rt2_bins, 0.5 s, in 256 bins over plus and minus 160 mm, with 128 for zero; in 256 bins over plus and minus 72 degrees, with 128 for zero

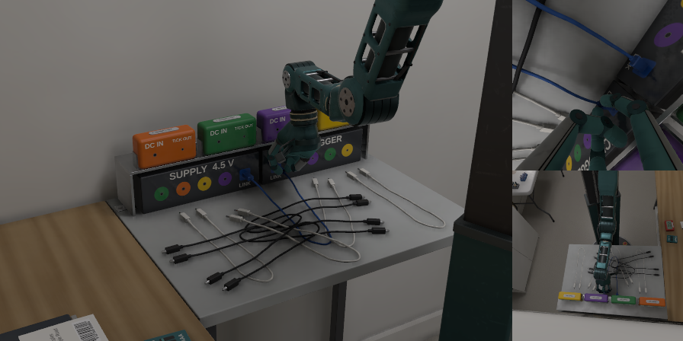R 467 -186 869, 44 -15 -89, 83 -32 46, 21, tips 0 29 107, 12 7 152, -12 7 152. Base. Camera -411 1004 1563, 57 -70 -43, -77 -63 0

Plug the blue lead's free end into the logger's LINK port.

0 128 128 128 128 128 128 187 128 128 127 145 138 134 110 138 134 128 128 128
